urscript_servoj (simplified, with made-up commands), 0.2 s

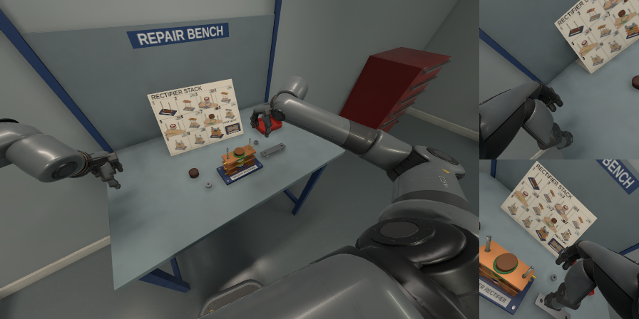R joints 32 71 -27 112 60 -66 30, 614 -299 189, 1 -1 -100, 98 21 1, 62, tips 17 7 124, 27 86 125, 6 86 125, -13 40 67. L joints 77 88 -79 112 -113 56 -120, 558 246 172, 1 -1 -100, -99 -13 -1, 53, tips 17 -11 123, 27 -81 125, 6 -81 124, -13 -40 66. Torso joints 689. Base. Head -20 47. Camera 125 -27 593, 64 -23 -73, -34 -94 0
right: servoj([0.5532, 1.2444, -0.4777, 1.9575, 1.0476, -1.1435, 0.5197])
right: rq_move(91)
right: set_thumb([0.017, 0.007, 0.124])
right: set_index([0.027, 0.086, 0.125])
right: set_middle([0.006, 0.086, 0.125])
right: set_ring([-0.013, 0.040, 0.067])
left: servoj([1.3474, 1.5385, -1.3766, 1.9516, -1.9711, 0.9827, -2.0999])
left: rq_move(113)
left: set_thumb([0.017, -0.011, 0.123])
left: set_index([0.027, -0.081, 0.125])
left: set_middle([0.006, -0.081, 0.124])
left: set_ring([-0.013, -0.040, 0.066])
set_torso([0.689])
set_base([0.000, 0.000, 0.0000])
set_head([-0.3463, 0.8203])

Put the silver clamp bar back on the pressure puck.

right: servoj([0.5225, 1.2839, -0.4281, 1.8562, 1.1460, -1.0900, 0.3834])
right: set_index([0.027, 0.085, 0.125])
right: set_ring([-0.013, 0.040, 0.066])
left: servoj([1.3479, 1.5381, -1.3764, 1.9512, -1.9709, 0.9836, -2.1003])
left: set_thumb([0.017, -0.011, 0.124])
left: set_index([0.027, -0.082, 0.125])
left: set_middle([0.006, -0.082, 0.124])
set_base([0.000, 0.000, 0.0001])
set_head([-0.3435, 0.8203])
